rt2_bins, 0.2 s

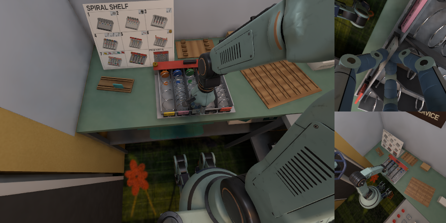R 298 39 57, -8 -1 -100, 100 -1 -8, 1, tips 0 -11 147, 6 4 146, -6 4 145. Base. Camera 40 205 602, 42 -4 -90, -9 -100 0

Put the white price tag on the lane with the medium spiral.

0 127 128 123 128 128 128 255 128 128 128 128 128 128 128 128 128 128 128 128
